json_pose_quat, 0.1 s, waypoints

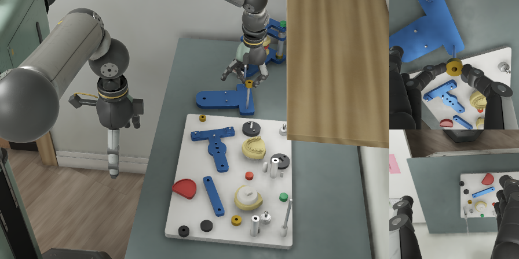R 351 -134 379, 0 0 -100, 0 100 0, 126, tips 0 -75 145, 23 74 147, 0 74 147, -23 74 147. L 638 416 135, -1 0 -100, 91 -40 -1, 20, tips 0 20 144, 23 -80 144, 0 -18 146, -23 -80 144. Base. Camera 585 -939 1223, -6 72 -70, 100 9 0
{"right": {"position": [0.351, -0.134, 0.379], "rotation": [0.001, 0.000, -1.000, 0.000], "gripper": 0.126, "thumb": [0.000, -0.075, 0.145], "index": [0.023, 0.074, 0.147], "middle": [0.000, 0.074, 0.147], "ring": [-0.023, 0.074, 0.147]}, "left": {"position": [0.638, 0.416, 0.135], "rotation": [0.003, -0.838, -0.546, 0.001], "gripper": 0.020, "thumb": [0.000, 0.020, 0.144], "index": [0.023, -0.080, 0.144], "middle": [0.000, -0.018, 0.146], "ring": [-0.023, -0.080, 0.144]}, "base": [0.000, 0.000, 0.000]}

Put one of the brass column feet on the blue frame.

{"left": {"position": [0.638, 0.416, 0.133], "rotation": [0.001, -0.838, -0.546, -0.004], "gripper": 0.006, "thumb": [0.000, 0.008, 0.140], "index": [0.023, -0.080, 0.145], "middle": [0.000, 0.001, 0.139], "ring": [-0.023, -0.080, 0.145]}}
